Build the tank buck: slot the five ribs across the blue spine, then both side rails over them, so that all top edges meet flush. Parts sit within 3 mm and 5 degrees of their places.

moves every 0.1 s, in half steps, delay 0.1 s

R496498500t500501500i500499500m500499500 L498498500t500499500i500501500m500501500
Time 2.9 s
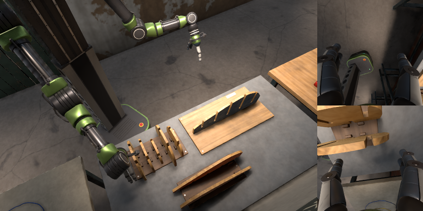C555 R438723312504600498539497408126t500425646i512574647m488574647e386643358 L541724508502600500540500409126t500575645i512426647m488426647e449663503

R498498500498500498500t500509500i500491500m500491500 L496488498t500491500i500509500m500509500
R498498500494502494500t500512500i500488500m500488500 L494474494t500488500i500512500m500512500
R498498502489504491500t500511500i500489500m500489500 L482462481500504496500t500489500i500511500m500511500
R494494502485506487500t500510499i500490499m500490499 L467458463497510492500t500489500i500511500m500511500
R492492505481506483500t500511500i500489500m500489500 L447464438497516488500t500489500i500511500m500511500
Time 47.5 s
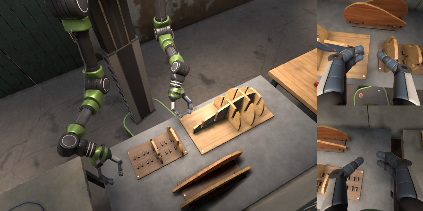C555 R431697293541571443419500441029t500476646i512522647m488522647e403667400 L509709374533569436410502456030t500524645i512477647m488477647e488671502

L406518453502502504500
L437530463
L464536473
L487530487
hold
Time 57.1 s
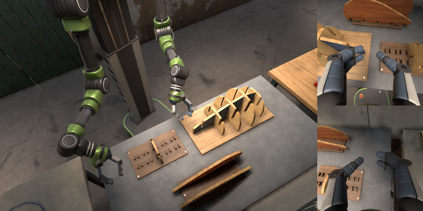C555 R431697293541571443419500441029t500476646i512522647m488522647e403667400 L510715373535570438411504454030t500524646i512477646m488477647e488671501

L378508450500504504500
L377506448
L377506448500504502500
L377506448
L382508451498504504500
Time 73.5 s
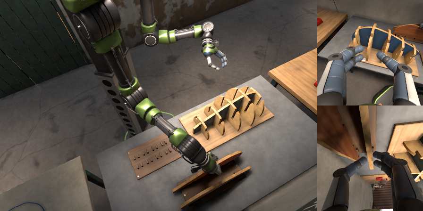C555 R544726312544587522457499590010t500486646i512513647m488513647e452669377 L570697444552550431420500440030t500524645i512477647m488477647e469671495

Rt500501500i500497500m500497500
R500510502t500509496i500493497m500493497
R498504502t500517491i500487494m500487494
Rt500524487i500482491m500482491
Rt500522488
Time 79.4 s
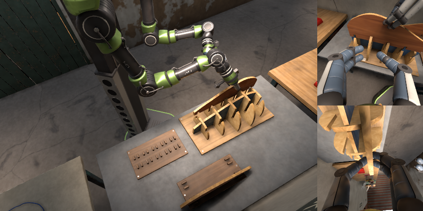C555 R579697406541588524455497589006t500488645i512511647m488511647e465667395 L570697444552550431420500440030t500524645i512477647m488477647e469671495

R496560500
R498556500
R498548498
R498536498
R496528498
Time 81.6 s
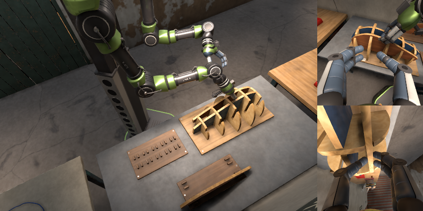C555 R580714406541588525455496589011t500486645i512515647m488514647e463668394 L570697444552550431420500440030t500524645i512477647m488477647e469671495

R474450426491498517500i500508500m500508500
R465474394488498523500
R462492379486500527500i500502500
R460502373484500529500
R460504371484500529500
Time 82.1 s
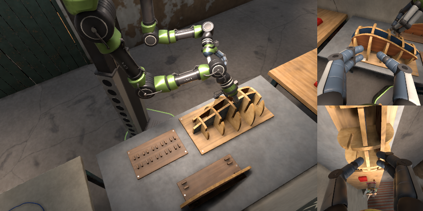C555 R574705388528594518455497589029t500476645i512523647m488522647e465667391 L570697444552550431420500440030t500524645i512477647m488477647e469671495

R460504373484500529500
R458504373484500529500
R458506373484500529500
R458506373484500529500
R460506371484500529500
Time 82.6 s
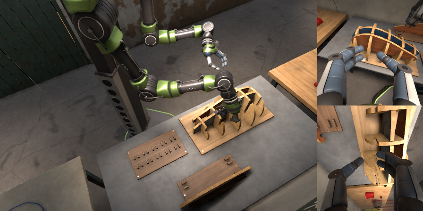C555 R565706360507599508455497589029t500476645i512523647m488523647e469666385 L570697444552550431420500440030t500524645i512477647m488477647e469671495

R460506371484502529500
R460504371482500528500
R458504373482500528500
R458504373482500528500
R458506373484500529500
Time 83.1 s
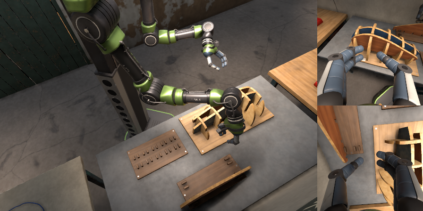C555 R557708335488599497456497590029t500476645i512523647m488523647e474664379 L570697444552550431420500440030t500524645i512477647m488477647e469671495

R460506373484500529500
R460506373484500529500
R460506375484500527500
R460508377484500527500
R463512389484500523500
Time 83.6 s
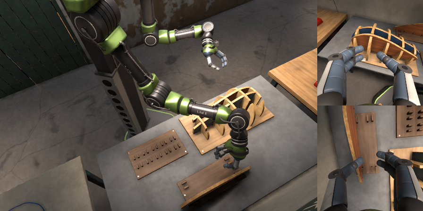C555 R548709307467594487457497590029t500476645i512523647m488523647e481658369 L570697444552550431420500440030t500524645i512477647m488477647e468671495

R466520406486500521500
R473530436
R479536462495500508500
R487528483
hold
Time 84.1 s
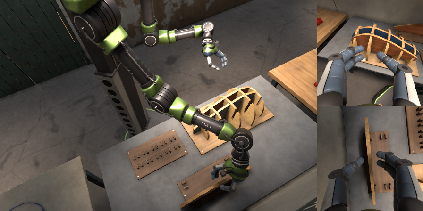C555 R542714289454587480457498590029t500476645i512523647m488523647e486653361 L570697444552550431420500440030t500524645i512477647m488477647e468671495

R496504500
hold
hold
R498498502
R496508502t500504500i500495500m500495500
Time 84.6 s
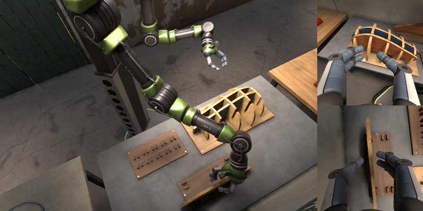C555 R541716288454586479457499590029t500476645i512523647m488523647e487653361 L570697444552550431420500440030t500524645i512477647m488477647e468671495

R494524500498498498500
R490542501i500495500m500495500
R486554499t500504500i500495500m500495500
R486554499500500498500t500504500i500495500m500495500
R488546497t500504500i500495500m500495500
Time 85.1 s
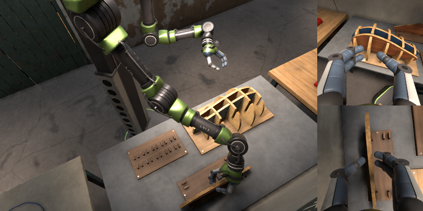C555 R539724287454586478456500590018t500481645i512517647m488517647e486653361 L570697444552550431420500440030t500524645i512477647m488477647e468671495

R492532499t500504501i500495500m500495500
Rt500504501i500495500m500495500
Rt500504500i500495500m500494500
Rt500501500i500499500m500499500
Rt500509496i500493497m500493497
Rt500518491i500487494m500487493
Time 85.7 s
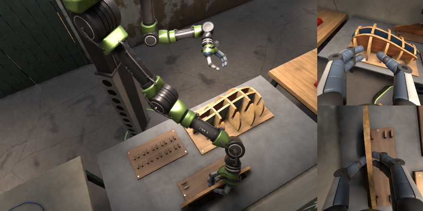C555 R538729287455587478456500590009t500485646i512511647m488511647e487652360 L570697444552550431420500440030t500524645i512477647m488477647e468671495

Rt500524487i500482491m500482491
hold
Rt500522489
Rm500482492
hold
R500496502
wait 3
R498480502
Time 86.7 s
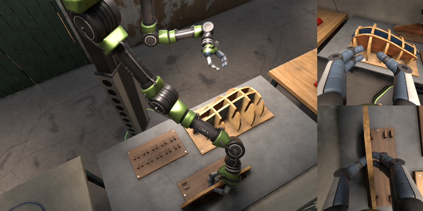C555 R538729287455587478456500590006t500487645i512510646m488510646e487652359 L570697444552550431420500440030t500524645i512477647m488477647e468671495

R500462504
R509444513504508500500
R520434528510520499500
R534428545518532497500
R545426565526544496500
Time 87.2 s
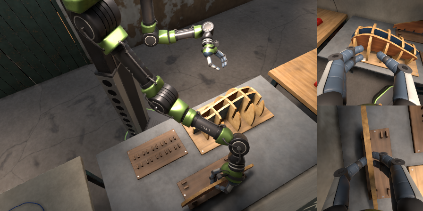C555 R541719291454588487465496593006t500487645i512510646m488511647e489651360 L570697444552550431420500440030t500524645i512477647m488477647e468671495

R556424576530550494500
R561422585531554491500
R565424589531556491500
R566424593533556489500
R568426593533556489500
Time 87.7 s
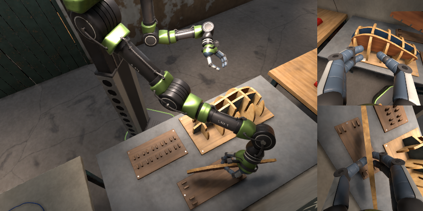C555 R555704309461589523501476597006t500487645i512510646m488510647e501639356 L570697444552550431420500440030t500524645i512477647m488477647e468671495

R568430595533556487500
R570436595531558487500
R572440593531558487500
R573446590529558488500
R573452586529558490500
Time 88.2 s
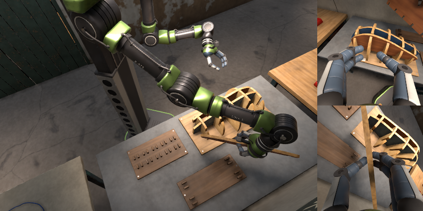C555 R569693327482584551532456584006t500487645i512511646m488510647e507632354 L570697444552550431420500440030t500524645i512477647m488477647e468671495

R573460584527560490500
R571468581527562492500
R568474577526562494500t500520490i500482491m500481490
R566480573524562496500
R562488569522562500500
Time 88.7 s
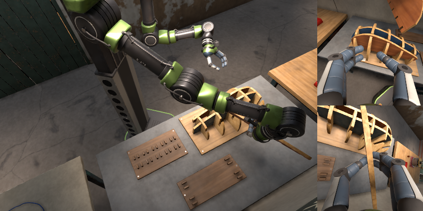C555 R585686345513573567560440554006t500488644i512511646m488510647e510628355 L570697444552550431420500440030t500524645i512477647m488477647e468671495

R557494564522562502500
R551498558523562506500
R545502555523562508500
R536504551521562510500
R530504550519560513500
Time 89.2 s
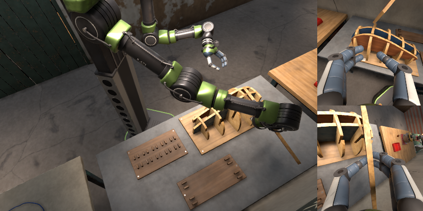C555 R598685357541565565578438513006t500488644i512511646m488510647e510630358 L570697444552550431420500440030t500524645i512477647m488477647e468671495

R522504546519560517500
R516504545518558519500
R507502542518558521500
R501500542516558521500
R495498543516558523500
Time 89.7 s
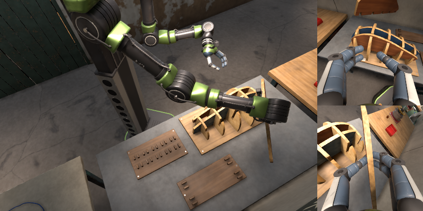C555 R603686366558564551581450470006t500488644i512511646m488510647e505639364 L570697444552550431420500440030t500524645i512477647m488477647e468671495

R489496541514558525500
R483494539512556527500
R477490540512554529500
R471486542511554531500
R467482543511554533500
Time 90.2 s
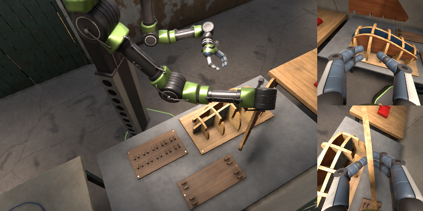C555 R601686375562572531569470434006t500488644i512511646m488510647e497649371 L570697444552550431420500440030t500524645i512477647m488477647e468671495

R461480541509550533500
R459480539509546533500
R459480535507538532500
R464482529506532528500
R472494520504522520500
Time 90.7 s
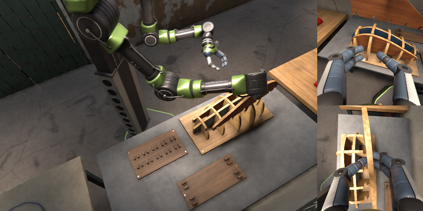C555 R593682383549586515546490412006t500488644i512511646m488510647e491654378 L570697444552550431420500440030t500524645i512477647m488477647e468671495

R483506511
R490510505
hold
R496500500t500519491i500481491
hold
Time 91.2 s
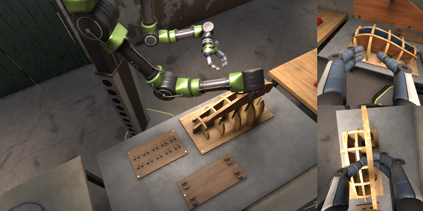C555 R591684384546588514541492409006t500488644i512511646m488510647e490655379 L570697444552550431420500440030t500524645i512477647m488477647e468671495

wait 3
R496498500
hold
hold
R496502498500502500500
R494508496498504498500
R494524496
R496538498
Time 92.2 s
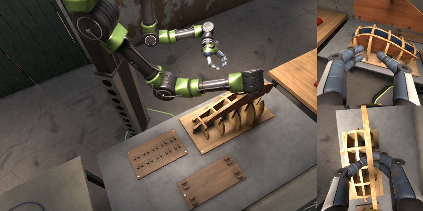C555 R590685384546588513540492409006t500488644i512511646m488510647e489656379 L570697444552550431420500440030t500524645i512477647m488477647e468671495

R496540500
R498530500
R498514500502498500500
R498502500504496502500
R498496498508494503500
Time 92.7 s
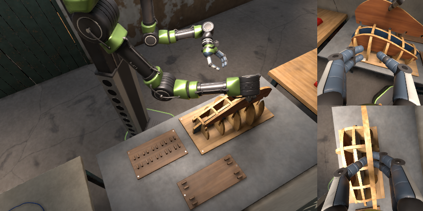C555 R590692384547588512540492409006t500488644i512511646m488510647e488657380 L570697444552550431420500440030t500524645i512477647m488477647e468671495

R498498498513492507500
R496504498
R496510498504498502500
R496518500498502498500
R496528502494504496500
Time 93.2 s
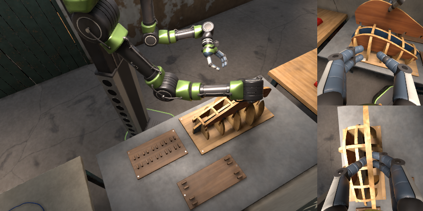C555 R590694384544588519544498410006t500487645i512510646m488510646e490655378 L570697444552550431420500440030t500524645i512477647m488477647e468671495

R496538504494504496500
R496550502
R496556500
R498560498
R496556498
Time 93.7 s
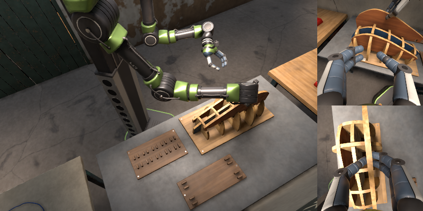C555 R590703384545588516542495409006t500487645i512510646m488510646e488657379 L570697444552550431420500440030t500524645i512477647m488477647e468671495

R498548500
R498534500
R496526500
R496520500
R496520500
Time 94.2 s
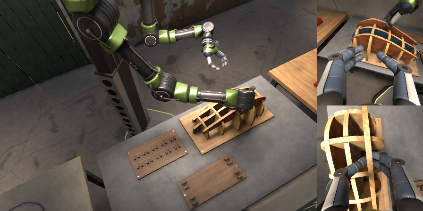C555 R590713384545588516542495409006t500487645i512510646m488510646e488657379 L570697444552550431420500440030t500524645i512477647m488477647e468671495

R496520500t500519492m500480490
R498520500
R498516502
R498510502
R496504502
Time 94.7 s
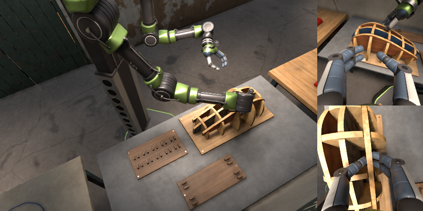C555 R590717384545588516542495409006t500487645i512510646m488510646e488656379 L570697444552550431420500440030t500524645i512477647m488477647e468671495

R496502500
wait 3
R496504500t500510496i500490496m500490495
R496502500t500499500i500499500m500499500
R496488500t500498500i500501500m500501500
R496470502t500497500i500503500m500503500
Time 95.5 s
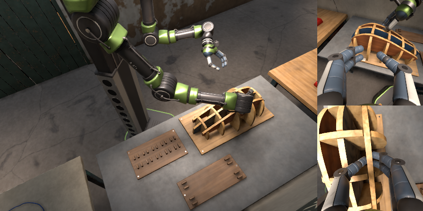C555 R590718384546588516542495409007t500486645i512511646m488511647e489656379 L570697444552550431420500440030t500524645i512477647m488477647e468671495

R498446502t500497500i500503500m500503500
R496428502t500492500i500509500m500509500
R483414507i500510500m500510500
R467408513t500494500
R453414520
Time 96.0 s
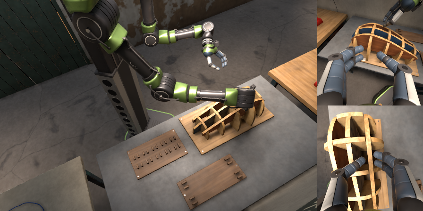C555 R589706385546588516542495409025t500478645i512520647m488520647e485658380 L570697444552550431420500440030t500524645i512477647m488477647e468671495

R448426522
R449442520
R459454517
R475472510
R486488505
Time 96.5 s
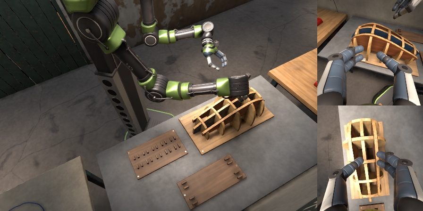C555 R579692389546588515541494409030t500476645i512523647m488523647e479662382 L570697444552550431420500440030t500524645i512477647m488477647e468671495

hold
hold
hold
hold
hold
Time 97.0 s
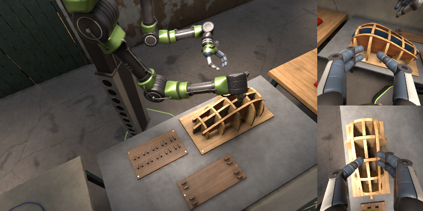C555 R579691389545588516542495409030t500476645i512523647m488523647e478662382 L570697444552550431420500440030t500524645i512477647m488477647e468671495

hold
R498498500
hold
hold
hold
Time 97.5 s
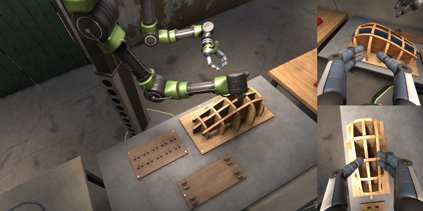C555 R579691389545588516542495409030t500476645i512523647m488523647e478662382 L570697444552550431420500440030t500524645i512477647m488477647e468671495

done
